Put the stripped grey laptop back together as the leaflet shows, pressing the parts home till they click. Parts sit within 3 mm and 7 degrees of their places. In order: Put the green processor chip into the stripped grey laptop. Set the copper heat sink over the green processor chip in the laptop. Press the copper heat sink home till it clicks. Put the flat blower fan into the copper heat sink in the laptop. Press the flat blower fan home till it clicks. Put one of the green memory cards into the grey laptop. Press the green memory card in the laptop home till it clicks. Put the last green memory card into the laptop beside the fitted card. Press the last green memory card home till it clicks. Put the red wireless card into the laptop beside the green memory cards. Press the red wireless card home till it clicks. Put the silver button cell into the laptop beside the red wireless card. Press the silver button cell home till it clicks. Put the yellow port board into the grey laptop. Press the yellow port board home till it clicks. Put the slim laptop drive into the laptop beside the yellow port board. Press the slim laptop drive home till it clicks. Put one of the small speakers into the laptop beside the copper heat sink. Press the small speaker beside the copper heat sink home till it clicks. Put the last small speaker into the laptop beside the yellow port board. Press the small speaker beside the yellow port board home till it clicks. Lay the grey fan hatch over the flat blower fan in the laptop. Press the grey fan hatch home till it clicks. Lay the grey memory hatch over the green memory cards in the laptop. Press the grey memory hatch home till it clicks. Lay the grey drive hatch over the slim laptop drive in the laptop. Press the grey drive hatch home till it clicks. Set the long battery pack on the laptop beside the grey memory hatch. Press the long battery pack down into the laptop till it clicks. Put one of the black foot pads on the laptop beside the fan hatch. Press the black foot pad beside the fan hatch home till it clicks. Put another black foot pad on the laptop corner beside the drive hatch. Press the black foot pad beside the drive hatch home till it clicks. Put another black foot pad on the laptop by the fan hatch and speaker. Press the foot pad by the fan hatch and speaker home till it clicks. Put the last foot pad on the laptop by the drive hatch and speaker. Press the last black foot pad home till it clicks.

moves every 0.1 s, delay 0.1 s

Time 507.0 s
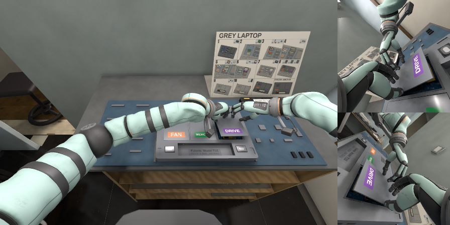C550 R569613337479596520415472545021t512523605i520556605m505556605e629568254 L550614336526594520418533454021t512477605i520444605m505445605e449587296 E500543

R494500501t507513496 L499500501
R493499502 L498499502
R494500501501500501500 L499498500501499500500
R496501499503500502500t506515496 L500499499502499501500
R497502498505501502500 L502502497504500501500
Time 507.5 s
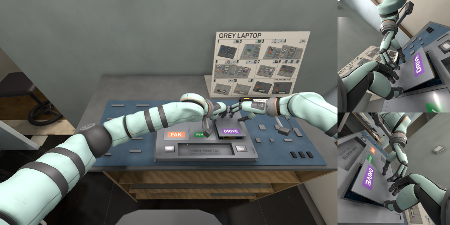C550 R567614338479596520416472545023t514521605i520556605m505556605e628569255 L549615338525594521418532453020t514477604i520444605m505445605e449587296 E500543

R498502496506501502500 L502503496506500500500t504487497
R498502496506500501500t505516495 L502502496507500499500
R498502496506500501500t505516495 L502501496506500499500
R499500497 L499500496
R501499498 L497498497501500499500t504487497
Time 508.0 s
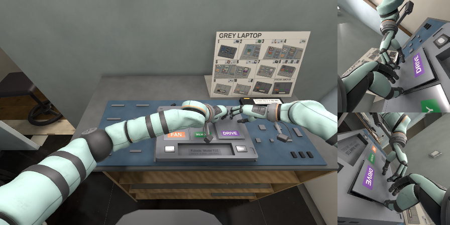C550 R568616337477593530416466542020t513523604i520556605m505556605e629572251 L550616337524592530417536457020t513477605i520444605m505445605e449590294 E500543

R502498499 L495498499
R503498499t504511497 L495498499t504490497
R502499499t503509498 L495498498t503493498
R502499499t502505499 L496498499t502496498
R501497499t501503499 L497497499t501499499
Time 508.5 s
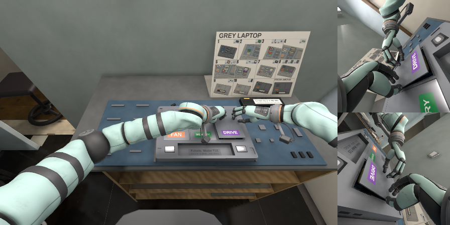C550 R570616337477592531416465542012t516531602i520556605m505556605e629573249 L547616336524592531417536457012t515469603i520444605m505445605e446591294 E500543

R500496499t499500500 Lt500501500
R499496499t499498501 L498497499t499503501
Rt498496501 Lt498505501
Rt497493502 Lt497507502
Rt497492501
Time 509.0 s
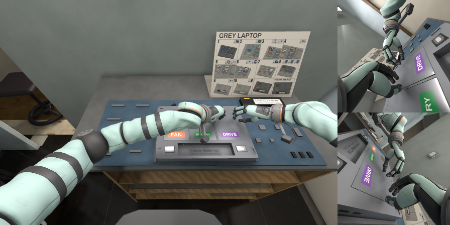C550 R571616337476592531417465542012t516531603i520556605m505556605e629573249 L547616336524592531417537457014t515471603i520444605m505445605e446591294 E500543

Rt498494501 Lt498504501
hold
R498498499 L498499498
R497498499 L497499498t500501500
hold
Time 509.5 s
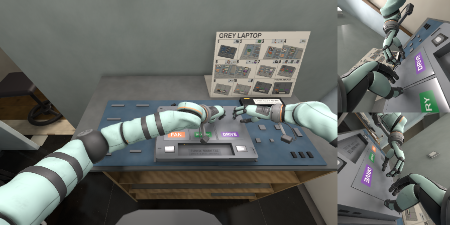C550 R571616337476592531417465542020t513524604i520556605m505556605e629573249 L547616336524592531417537457020t513476605i520444605m505445605e445591294 E500543

hold
hold
R491499499497499499500 L494492499
R482499500494498497500 L486486499
R473498501490498496500 L477482499
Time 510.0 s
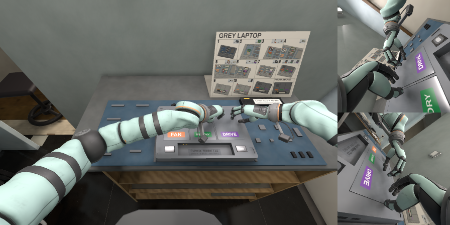C550 R568616337477593527416467542020t513524604i520556605m505556605e628572251 L544614336524592531417536457020t513477605i520444605m505445605e444591294 E500543

R468497501488498496500 L470480499
R472497500490498497500 L465480499
R480498499492498497500 L463482499
R489500499 L470486499
R496502499499500500500 L480491499
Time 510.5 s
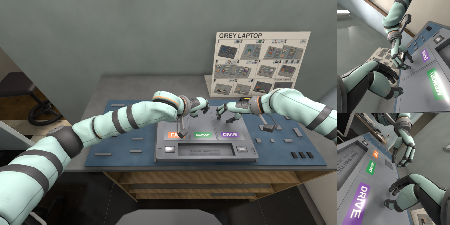C550 R555616337483598509412481544020t513524604i520556605m505556605e624570264 L527604336525592531417537457020t513477605i520444605m505445605e427587295 E500543

R500507499 L490495499
R500510499
R500513499
R499515500t500497501
R498515500t500495502
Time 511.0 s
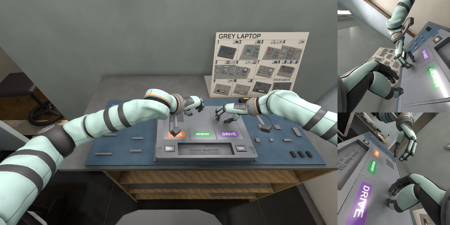C550 R555618338483598510413480544016t513527603i520556605m505556605e623571266 L524603337524592531417537457020t513477605i520444605m505445605e424587296 E500543

R497512501t500493503
R497506501t500492503
R497498501t500491503
R497491500t500491503
R498485499t499492502
